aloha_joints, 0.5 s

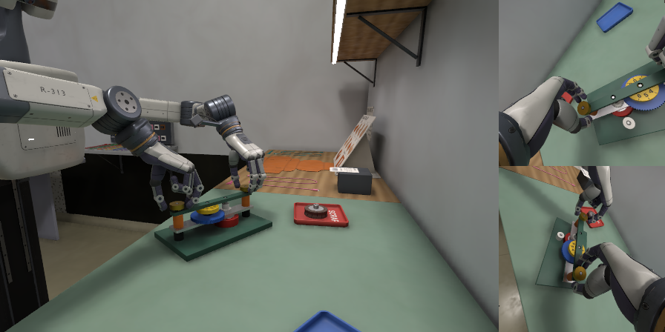R joints 95 44 -100 118 64 -55 47, 509 -74 922, -1 -1 -100, 80 60 -1, 38, tips 15 21 125, 24 73 126, 6 73 126, -10 40 63, -22 39 56. L joints 82 36 -82 94 64 -62 33, 626 87 923, 0 0 -100, -88 48 0, 37, tips 15 -21 124, 24 -73 125, 6 -73 125, -10 -40 62, -22 -40 56. Torso joints 638. Base. Camera 781 -603 1121, -20 96 -20, 98 20 0
[1.427, 0.630, -1.432, 1.643, 1.125, -1.075, 0.575, 0.39, 0.015, -0.021, 0.124, 0.024, -0.073, 0.125, 0.006, -0.073, 0.125, -0.010, -0.040, 0.062, -0.022, -0.040, 0.056, 1.663, 0.762, -1.745, 2.058, 1.124, -0.965, 0.821, 0.39, 0.015, 0.021, 0.125, 0.024, 0.073, 0.126, 0.006, 0.073, 0.126, -0.010, 0.040, 0.063, -0.022, 0.039, 0.056, 0.638, 0.000, 0.000, 0.000]

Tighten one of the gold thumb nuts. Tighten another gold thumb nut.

[1.439, 0.462, -1.462, 1.642, 0.815, -1.546, 1.445, 0.39, 0.015, -0.021, 0.124, 0.024, -0.073, 0.125, 0.006, -0.074, 0.125, -0.010, -0.040, 0.065, -0.022, -0.040, 0.059, 1.546, 0.760, -1.606, 1.792, 1.837, -0.938, -0.495, 0.39, 0.015, 0.020, 0.125, 0.024, 0.072, 0.126, 0.006, 0.073, 0.126, -0.010, 0.040, 0.066, -0.022, 0.039, 0.059, 0.639, 0.000, 0.000, 0.000]
